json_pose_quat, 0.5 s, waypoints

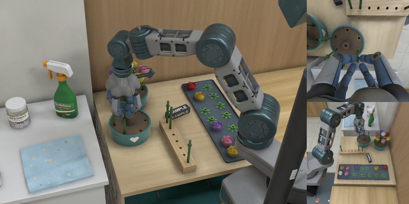R 475 417 157, 0 0 -100, -73 68 0, 18, tips 0 -18 157, 19 0 157, 0 19 158, -18 0 158. Base. Camera -561 643 1059, 74 -24 -63, -29 -96 2
{"arm": {"position": [0.475, 0.417, 0.157], "rotation": [0.002, -0.399, 0.917, 0.000], "gripper": 0.018, "thumb": [0.000, -0.018, 0.157], "index": [0.019, 0.000, 0.157], "middle": [0.000, 0.019, 0.158], "ring": [-0.018, 0.000, 0.158]}, "base": [0.000, 0.000, 0.000]}

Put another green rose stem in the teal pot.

{"arm": {"position": [0.474, 0.343, 0.183], "rotation": [0.001, -0.399, 0.917, 0.000], "ring": [-0.019, 0.000, 0.158]}}
